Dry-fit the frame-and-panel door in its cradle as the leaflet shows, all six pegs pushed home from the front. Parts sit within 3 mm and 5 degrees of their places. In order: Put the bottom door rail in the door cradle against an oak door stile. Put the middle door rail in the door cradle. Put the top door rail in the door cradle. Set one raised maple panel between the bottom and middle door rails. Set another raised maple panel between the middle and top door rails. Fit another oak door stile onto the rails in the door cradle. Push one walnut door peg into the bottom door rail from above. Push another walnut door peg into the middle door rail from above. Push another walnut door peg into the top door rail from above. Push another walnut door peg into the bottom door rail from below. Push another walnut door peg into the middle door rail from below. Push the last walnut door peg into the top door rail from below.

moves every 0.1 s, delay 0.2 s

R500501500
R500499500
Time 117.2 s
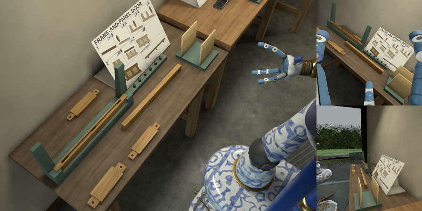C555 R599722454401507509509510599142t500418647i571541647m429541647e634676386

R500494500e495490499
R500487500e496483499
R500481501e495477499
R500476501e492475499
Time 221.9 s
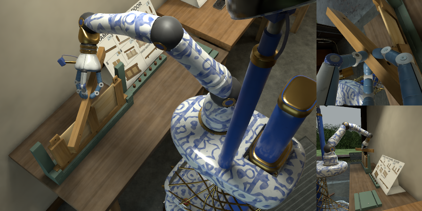C555 R438726420487571431513571570015t500488643i515506645m484507645e515653413

R496501492500519500500e495503503
R497503493500517500500
R499503494500514501500
R500502496500510501500
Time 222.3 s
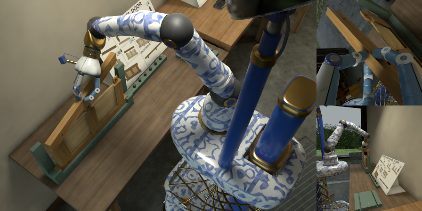C555 R435726418469570436532571563015t500488643i515506645m484507645e522648409

hold
hold
hold
hold
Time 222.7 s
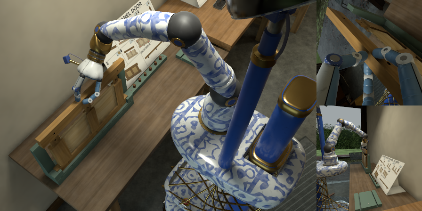C555 R435727417461570440538572558015t500488643i515506645m484507645e525646409

R496505498502502499500
R493511500502503498500
R494513500502502499500
R497511500t500499501
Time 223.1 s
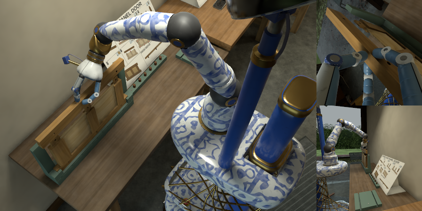C555 R434728418461571441540571558015t500488643i515506645m484507645e524647409

R500506498501501500500
hold
hold
hold
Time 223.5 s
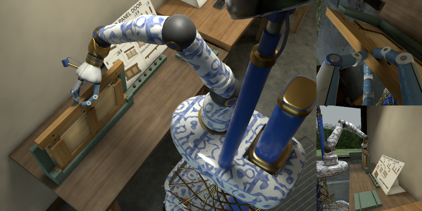C555 R432732418461572442541570559015t500488644i515506645m484507645e522648408

R500502497501500500500m530495481
R500503497i470495481
R500504497501499500500
R500504497
R500505497
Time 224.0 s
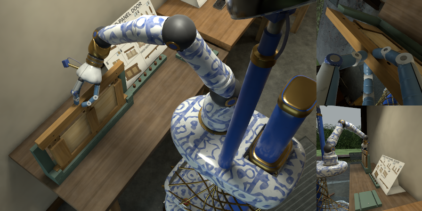C555 R432733418461572443541569559015t500488644i515506645m484507645e521649408

R500505497
R500505497
R500505497m530495482
hold
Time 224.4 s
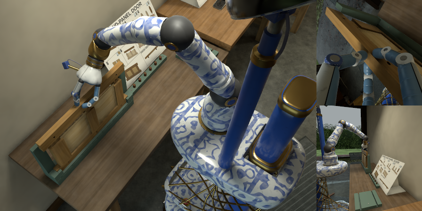C555 R432735418461572442541569559015t500488644i515506645m484507645e520649408

hold
hold
R501505498500500501500
R501511498
